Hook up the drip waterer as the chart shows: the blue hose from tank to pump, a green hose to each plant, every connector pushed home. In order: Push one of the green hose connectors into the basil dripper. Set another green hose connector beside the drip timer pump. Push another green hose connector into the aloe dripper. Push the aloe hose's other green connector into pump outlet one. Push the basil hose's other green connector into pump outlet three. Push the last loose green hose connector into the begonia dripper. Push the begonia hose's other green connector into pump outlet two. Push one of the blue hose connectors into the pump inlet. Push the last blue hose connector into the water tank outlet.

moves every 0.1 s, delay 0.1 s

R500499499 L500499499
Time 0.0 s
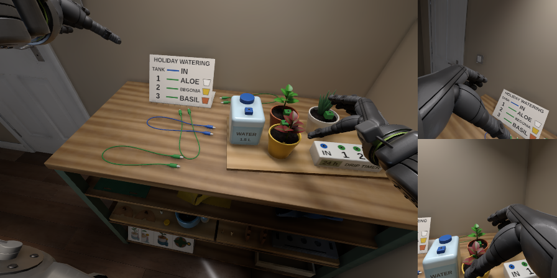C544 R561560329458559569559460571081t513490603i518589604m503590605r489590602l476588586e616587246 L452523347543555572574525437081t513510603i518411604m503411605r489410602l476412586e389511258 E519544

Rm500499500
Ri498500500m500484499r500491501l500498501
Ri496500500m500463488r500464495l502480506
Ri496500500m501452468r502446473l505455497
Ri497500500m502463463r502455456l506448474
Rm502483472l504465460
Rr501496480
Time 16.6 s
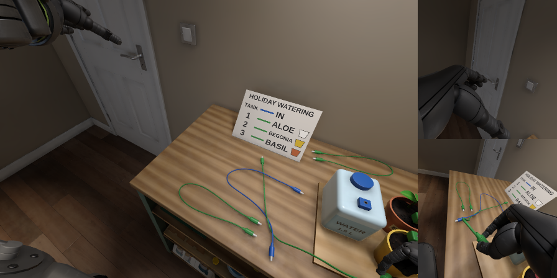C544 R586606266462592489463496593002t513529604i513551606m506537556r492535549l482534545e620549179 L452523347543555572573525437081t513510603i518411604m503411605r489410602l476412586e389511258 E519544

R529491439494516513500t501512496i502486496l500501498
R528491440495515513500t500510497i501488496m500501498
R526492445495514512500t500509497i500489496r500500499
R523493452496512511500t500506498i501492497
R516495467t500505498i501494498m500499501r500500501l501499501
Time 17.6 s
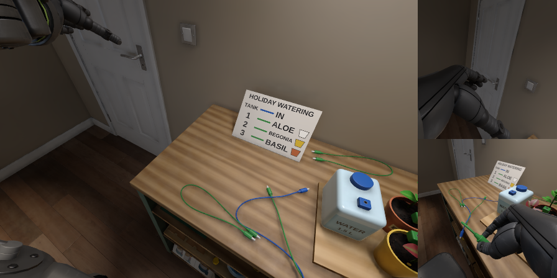C544 R601601235439579495492500600002t513529604i513551606m506537555r492535549l482534545e596544155 L452523347543555572574525437081t513510603i518411604m503411605r489410602l476412586e389511258 E519544

Rr500500501l500500501
R500500500
R500501501
Rt500508498i501492498
Rt500509498i501491498m500500499r500500499l500500499
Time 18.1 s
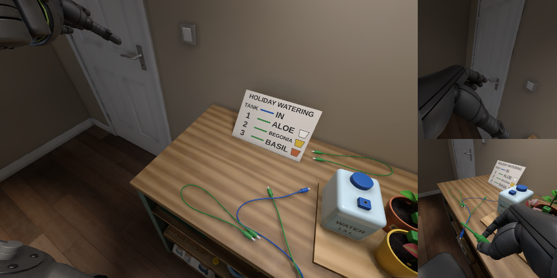C544 R601601235439579495492500600003t513529604i513551606m506537556r492535550l482534546e596544155 L452523347543555572574525437081t513510603i518411604m503411605r489410602l476412586e389511258 E519544

Rr500500498
Rm500500498
Rt500506498i501492498m500500499
Rt500504498i501493498m499500501r500500501
R501494506500500501500l501500501
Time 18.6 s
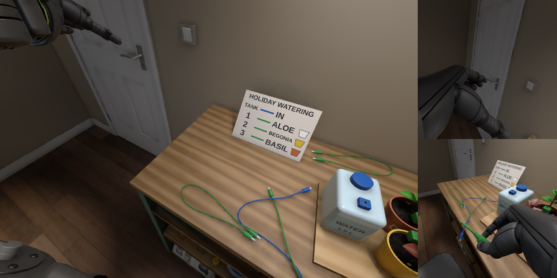C544 R601601235439579495491500600002t513530604i513551606m506537555r492535549l482534544e596544155 L452523347543555572574525437081t513510603i518411604m503411605r489410602l476412586e389511258 E519544

R503486516499500503500
R507475529499500505500t500505499i501495498m500500501r500500501
R510467539499500507500t500506498m500500501l500500501
R514462548499500509500
R516462554499501510500t501505499i501494498
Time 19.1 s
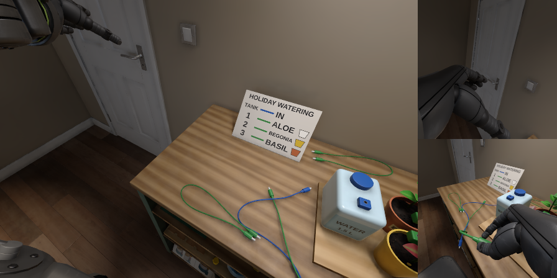C544 R603595242435576494491501600000t513531604i514548605m505537556r492535550l482534546e602544159 L452523347543555572574525437081t513510603i518411604m503411605r489410602l476412586e389511258 E519544

R520465559499501510500t501506498i501492497m500500499r500500499l500500499
R524471562499501510500t500495502i500502501m500500506r500499505l500499504
R529480563499501510500t500502499i500496499m500500505r500499504l500499503
R533490564499501510500t499496502i499505502m500499504r500498503l501498503
R533502564499501510500m500500502r500500502l500500501
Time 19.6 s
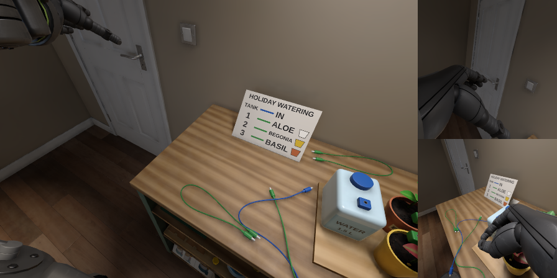C544 R611582265426567492491502600000t513533603i514545604m505537561r492534554l482533548e618547178 L452523347543555572574525437081t513510603i518411604m503411605r489410602l476412586e389511258 E519544

R531515562499501510500l500500501
R523529554499501509500i500502500
R513541543499501508500
R505538527499501506500
R500525513
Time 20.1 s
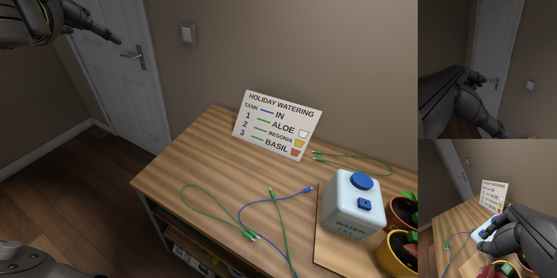C544 R622587288417555491491502600000t512530605i513548605m505537562r492534555l482533550e628555203 L452523347543555572574525437081t513510603i518411604m503411605r489410602l476412586e389511258 E519544

hold
hold
hold
hold
hold
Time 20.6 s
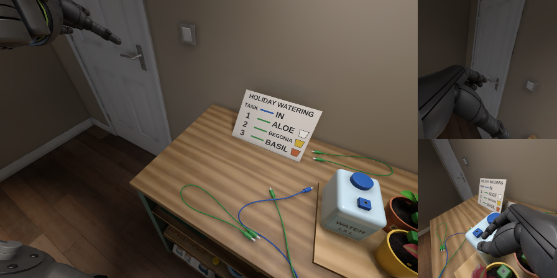C544 R622594292415553492492503600000t512530605i514549605m505537563r492534555l482533550e629557208 L452523347543555572574525437081t513510603i518411604m503411605r489410602l476412586e389511258 E519544

R499496499e500497500 L499496499e500497500
R499489499e500491500 L499490499e500490500
R499481499e500482501 L499482498e500482500
R499473499e500476501 L499474499e500475500
R499467499e500472500 L498467499e501471499
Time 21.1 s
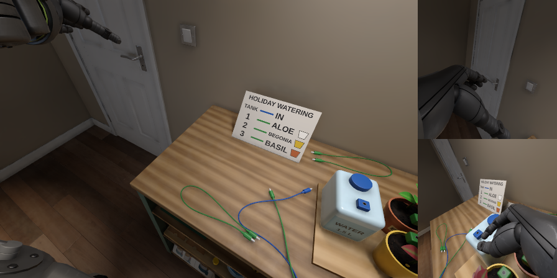C544 R622593292415553492492503600000t512530605i514549605m505537563r492534555l482533550e629557208 L452522347543555572574525437081t513510603i518411604m503411605r489410602l476412586e389511258 E519544

R499467499e500471500 L498467499e501470499
R499468499e500471500 L498468499e501470499
R499470499e500472501 L499470499e500471500
R499471499e500472501 L499471499e500472501
R499471499e500472501 L499471499e500472501
